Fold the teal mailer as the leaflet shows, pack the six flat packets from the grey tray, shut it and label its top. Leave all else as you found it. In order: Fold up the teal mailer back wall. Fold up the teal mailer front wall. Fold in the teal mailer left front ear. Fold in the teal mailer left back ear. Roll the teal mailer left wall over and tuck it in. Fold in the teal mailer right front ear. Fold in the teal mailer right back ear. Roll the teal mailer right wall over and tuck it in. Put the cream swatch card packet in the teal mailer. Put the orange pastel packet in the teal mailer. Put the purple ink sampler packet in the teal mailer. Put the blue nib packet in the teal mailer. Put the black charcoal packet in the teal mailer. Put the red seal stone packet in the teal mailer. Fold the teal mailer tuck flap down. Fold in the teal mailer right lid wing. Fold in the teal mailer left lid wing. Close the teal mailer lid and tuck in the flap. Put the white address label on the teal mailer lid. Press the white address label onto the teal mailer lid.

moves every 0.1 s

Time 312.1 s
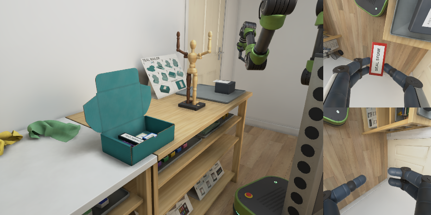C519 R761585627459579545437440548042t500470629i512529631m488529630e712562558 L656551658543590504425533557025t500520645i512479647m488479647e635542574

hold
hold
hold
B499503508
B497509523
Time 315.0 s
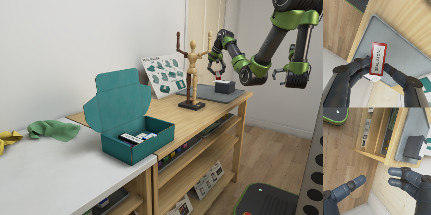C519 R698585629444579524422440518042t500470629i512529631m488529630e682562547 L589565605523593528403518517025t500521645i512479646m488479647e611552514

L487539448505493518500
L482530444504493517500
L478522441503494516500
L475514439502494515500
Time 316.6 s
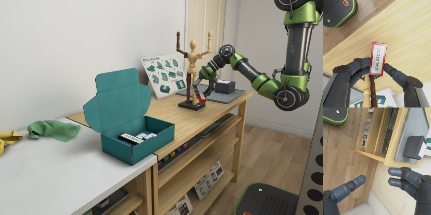C519 R698585629444579524422439518042t500470629i512529631m488529630e682562547 L549577528479596519405485472025t500521645i512479646m488479647e629563463

L461501445495483489500
L459501446496484488500
L457502447497484487500
L456501448498485487500
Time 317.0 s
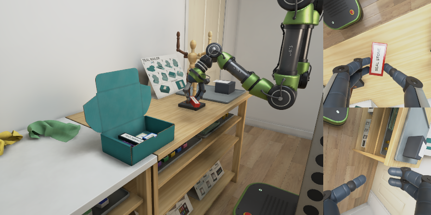C519 R698585629444579524422439518042t500470629i512529631m488529630e682562547 L536578509490599512411496455025t500521645i512479646m488479647e622563471

L455501448499486487500
L454500448500488487500
L454499448500489487500
L454499449500490488500
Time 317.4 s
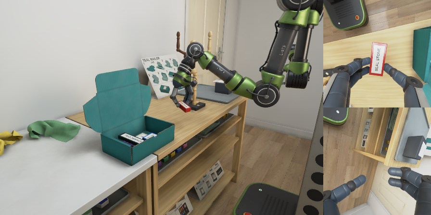C519 R698585629444579524422439518042t500470629i512529631m488529630e682562547 L521578492504599512419510442025t500521645i512479646m488479647e606562475

L455498449500490489500
L456498449500491490500
L456497448499491490500
L456498448498491491500
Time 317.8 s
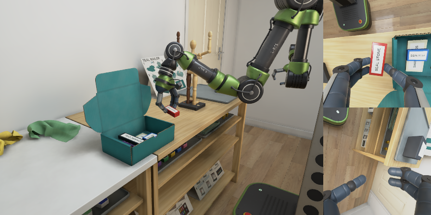C519 R698585629444579524422439518042t500470629i512529631m488529630e682562547 L505578475516598513428521434025t500521645i512479646m488479647e587557474

L456499448497492491500
L456501449496492491500
L458501453495493492500
L470501467496495494500
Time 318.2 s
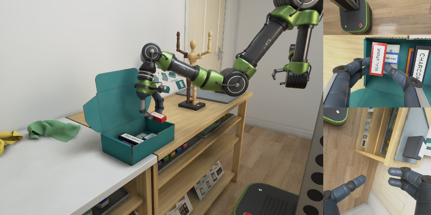C519 R698584629444579524422440518042t500470629i512529631m488529630e682562547 L490579458526596512437526426025t500521645i512479646m488479647e569547468

hold
Lt500487496i500514495
hold
hold
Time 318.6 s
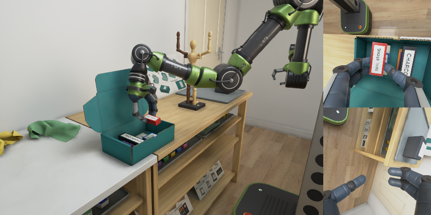C519 R698584629444579524422440518042t500470629i512529631m488529630e682562547 L486579453529595510440526425025t500521645i512480646m488479647e564543467

hold
hold
hold
L500499501
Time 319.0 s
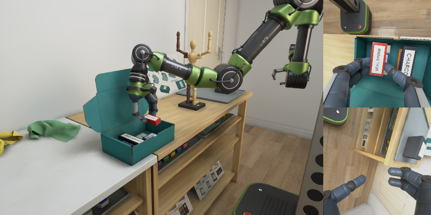C519 R698584629444579524422440518042t500470629i512529631m488529630e682562547 L486579453528595510440526425025t500521645i512480646m488479647e564544467

hold
hold
hold
L497509505495500504500
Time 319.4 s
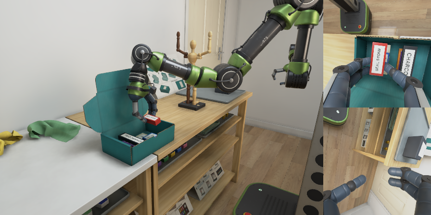C519 R698584629444579524422440518042t500470629i512529631m488529630e682562547 L486579454528595510440526424025t500521645i512480646m488479647e564543467

L494520508490500508500
L494531509487500511500
L497535507487500511500
L500532504490500508500
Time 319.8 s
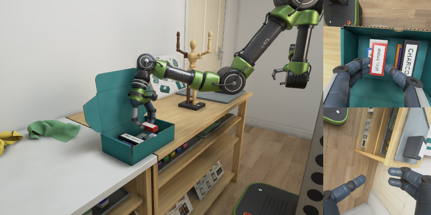C519 R698584629444579524422440518042t500470629i512529631m488529630e682562547 L484588456519598498438510422025t500521645i512480646m488479647e569547471

L501525501494500505500
L501518500
L501514500
L501509500
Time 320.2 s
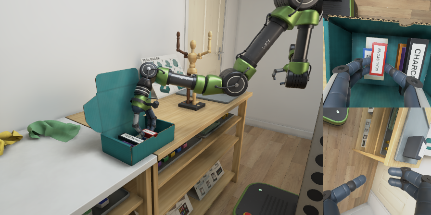C519 R698584629444579524422440518042t500470629i512529631m488529630e682562547 L483596456515599493438504422025t500521645i512480646m488479647e572549472

L501504500
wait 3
Lt500493498i500507498m500506498
Lt500501500i500501500m500501500
Lt500501500i500499500m500499500
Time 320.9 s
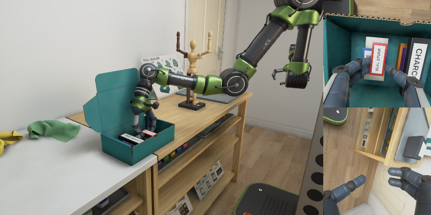C519 R698585629444579524422440518042t500470629i512529631m488529630e682562547 L483597456514599493438503422027t500523645i512479646m488479647e572549472

Lt500502500i500497500m500497500
Lt500503500i500496500m500496500
Lt500506500i500494500m500494500
hold
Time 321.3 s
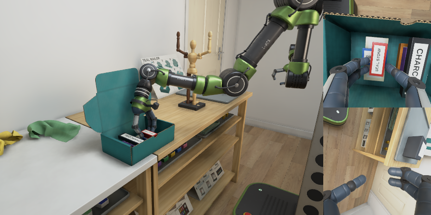C519 R698584629444579524422440518042t500470629i512529631m488529630e682562547 L483597456515599493438504422034t500526646i512475646m488475647e572549472

hold
hold
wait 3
L501491500501500501500
L501476499503500501500
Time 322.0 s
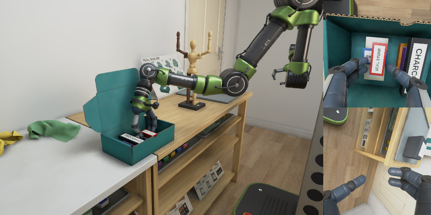C519 R698584629444579524422440518042t500470629i512529631m488529630e682562547 L483596456514599493438504422041t500530646i512472646m488472647e572549472

L502467498508499501500
L502468497514499502500
L505471495518499501500
L508469492519499498500
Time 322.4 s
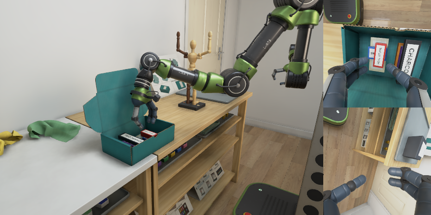C519 R698584629444579524422440518042t500470629i512529631m488529630e682562547 L484586455513599509438515423041t500530646i512472646m488472647e572549469

L509472491516499496500
L507481494
hold
hold
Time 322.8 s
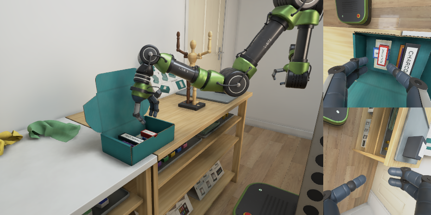C519 R698584629444579524422440518042t500470629i512529631m488529630e682562547 L486580454516597520440525424041t500530646i512472646m488472647e570547465

hold
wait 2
R501497500 L501496500
R501492500e500492500 L501491500e499492500
R501486500e500485500 L501484500e500485500
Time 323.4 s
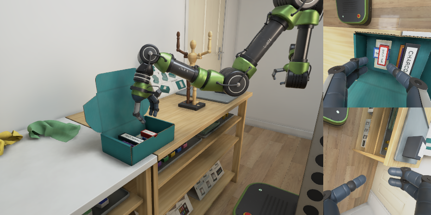C519 R698584629444579524422440518042t500470629i512529631m488529630e682562547 L486579454516597520440526424041t500530646i512472646m488472647e570547465

R501479500e500478499 L501478500e500478500
R501474500e500475500 L502473500e499475500
R502468500e501474502 L502467500e498472500
R502468500e501473502 L501467500e498472500
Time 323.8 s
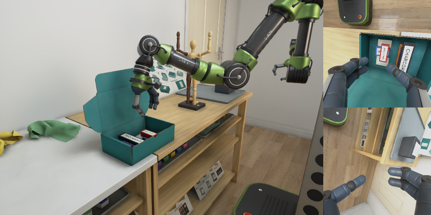C519 R698575629444579524422440518042t500470629i512529631m488529630e682554547 L486570454516597520440526424041t500530646i512472646m488472647e569539465

R501470500e501473501 L501469500e498472500
R501473500e500473500 L501472500e499473500
R501473500e500473500 L502472500e499473500
R501473500e500473500 L502472500e499473500
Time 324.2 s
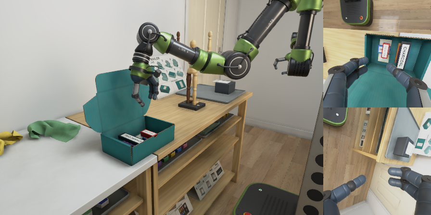C519 R698565629444579524422440518042t500470629i512529631m488529630e682545547 L486560454516597520440526424041t500530646i512472646m488472647e569529465

R501474500e500473500 L502473500e500473500
R501474500e500473500 L501473500e499473500
R502474500e500473500 L501472500e499473500
R502473500e500473500 L501472500e499473500
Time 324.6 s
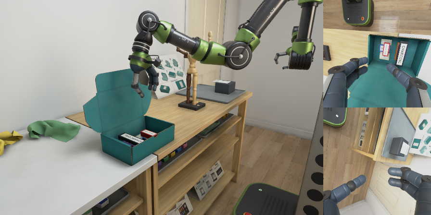C519 R698557629444579524422440518042t500470629i512529631m488529630e682536547 L486552454516597520440526424041t500530646i512472646m488472647e569520465

R501473500e500473500 L501472500e499473500
R501473500e500473500 L501473500e499473500
R501474500e500473499 L502473500e500473500
R501473500e500473500 L502472500e500473500
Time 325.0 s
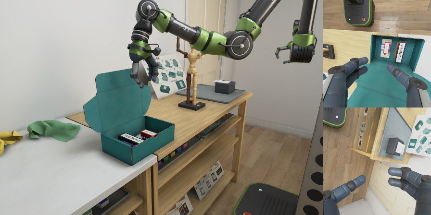C519 R698548629444579524422440518042t500470629i512529631m488529630e682527547 L486543454516597520440526424041t500530646i512472646m488472647e569511465

R501474500e500473499 L502473500e500473500
R502474500e500473500 L501472500e499473500
R502475500e500473499 L501473500e499473500
R502477500e499473498 L501476500e500473500
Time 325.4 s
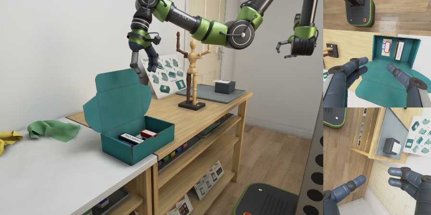C519 R698538629444579524422440518042t500470629i512529631m488529630e682517547 L486533454516597520440526424041t500530646i512472646m488472647e569502465

R501482500e499475497 L502482500e501477500
R501489500e499484498 L502488500e501485500
hold
L501497500
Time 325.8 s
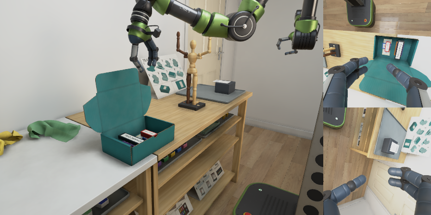C519 R698534629444579524422440518042t500470629i512529631m488529630e682511547 L486529454516597520440526424041t500530646i512472646m488472647e570496465

hold
hold
R484509501499494497500 L517504512496495501500
R465518501497488495500 L533509525492490502500
R451526500496483493500 L546513535490486503500
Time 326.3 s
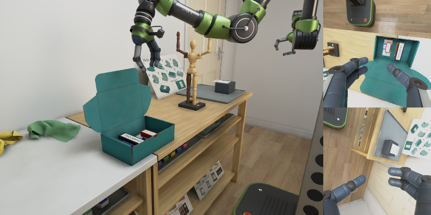C519 R693536629445581520420442514042t500470629i512529631m488529630e682511545 L490530457514597517443522421041t500530646i512472646m488472647e574499467

R447527498496482492500 L549514537492485504500
R447527495496482492500 L550514537495484505500
R446526491496483493500 L550515537498484506500
R446524487497485494500 L550516536501484506500
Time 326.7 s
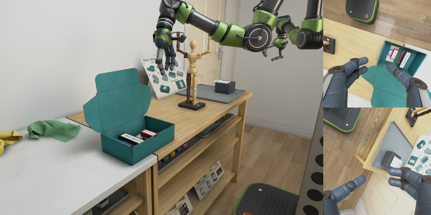C519 R675545627451587504413451500042t500470629i512529631m488529630e688510542 L506535470505599511458513410041t500530646i512472646m488472647e592507473

R445523484497487494500 L549517536503484506500
R445522482497490495500 L549517535506484506500
R446520480497493496500 L549517535508484505500
R447519477497498498500 L549517535509484505500
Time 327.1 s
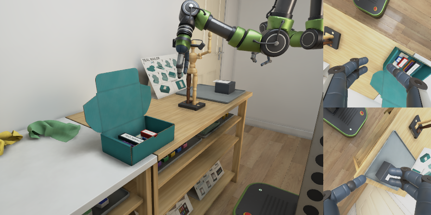C519 R656553622457590495410457490042t500470629i512529631m488529630e694510543 L522541482495599517475515404041t500530646i512472646m488472647e610511473

R448518473498501500500 L549517536510484504500
R450517469499505502500 L549517535512485504500
R452516464500507504500 L549516534513485503500
R457515458501510507500 L549517534514485503500
